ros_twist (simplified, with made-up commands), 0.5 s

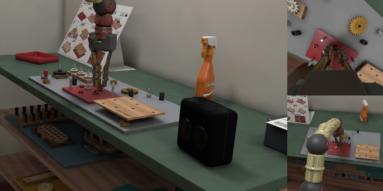R 633 78 61, -1 0 -100, 70 -71 0, 16. Base. Camera 68 -1362 435, 44 86 -26, 89 -44 7

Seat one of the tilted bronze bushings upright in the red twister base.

twist: {linear: {x: -0.001, y: 0.000, z: -0.022}, angular: {x: 0.00, y: 0.00, z: 0.00}}
gripper: {position: 0.008}
cmd_vel: {linear: {x: 0.000, y: 0.000}, angular: {z: 0.000}}
